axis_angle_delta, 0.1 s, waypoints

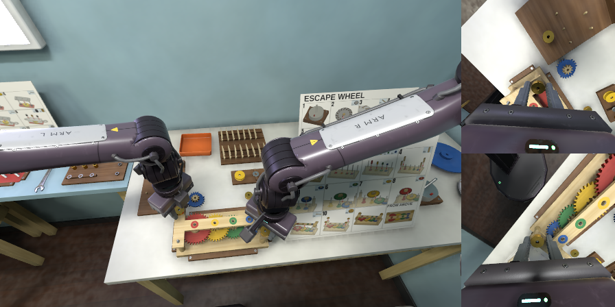R 343 -122 98, 0 0 -100, 69 73 0, 32. L 429 112 97, 0 -1 -100, 78 -63 0, 32. Base. Head -6 49. Camera 134 -8 667, 65 -7 -75, -10 -99 0

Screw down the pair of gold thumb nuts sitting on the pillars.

right position: 0.0 -0.1 0.0; rotation: 0.00 0.00 1.00 11.8; gripper: 2.1
left position: 0.0 0.1 0.0; rotation: 0.00 0.00 1.00 11.6; gripper: 2.1
base: 0.0 0.1 0.0
head: -0.6 -0.2
